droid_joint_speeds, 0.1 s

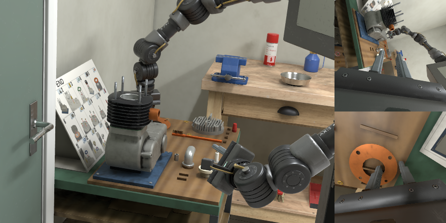R joints 63 50 -115 57 -47 3 17, 443 -583 837, -7 -10 -99, 100 -6 -6, 43. L joints 55 45 -98 64 5 67 -68, 536 224 1031, 1 -100 -9, -53 -8 84, 30. Torso joints 933. Base. Camera 1110 1360 1542, -35 -89 -31, -94 34 8

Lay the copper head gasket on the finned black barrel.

[-0.07, -0.06, 0.00, -0.13, 0.05, 0.06, -0.03, 0.61, 0.00, 0.00, 0.00, 0.01, 0.00, -0.01, 0.00, 0.73, 0.000, 0.000, 0.000, 0.00]
